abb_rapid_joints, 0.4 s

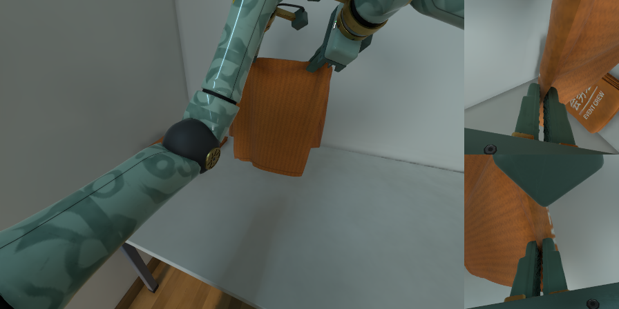R joints 124 11 -80 63 -122 78 119, 696 11 433, 68 37 -63, 70 -7 71, 5. L joints 99 -11 -9 64 33 -138 -33, 708 173 436, 69 29 -67, -71 6 -70, 7. Torso joints 237. Base. Head 20 36. Camera 193 29 507, 76 28 -58, 34 -94 0
T_ROB_R: MoveAbsJ [124.0,10.7,-80.0,63.0,-122.0,78.4,119.5], vmax, fine, tool0;
T_ROB_R: g_MoveTo 5.0;
T_ROB_L: MoveAbsJ [98.6,-10.8,-8.7,63.6,33.0,-138.5,-32.8], vmax, fine, tool0;
T_ROB_L: g_MoveTo 6.6;
Set_torso [236.7];
Set_base [0.0,0.0,0.0];
Set_head [20.1,35.6];

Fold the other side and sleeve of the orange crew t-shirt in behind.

T_ROB_R: MoveAbsJ [124.0,10.3,-80.1,62.4,-122.0,78.4,119.4], vmax, fine, tool0;
T_ROB_R: g_MoveTo 4.0;
T_ROB_L: MoveAbsJ [98.5,-10.6,-8.6,63.6,33.1,-138.3,-33.0], vmax, fine, tool0;
T_ROB_L: g_MoveTo 7.1;
Set_base [-19.0,-35.3,-2.0];
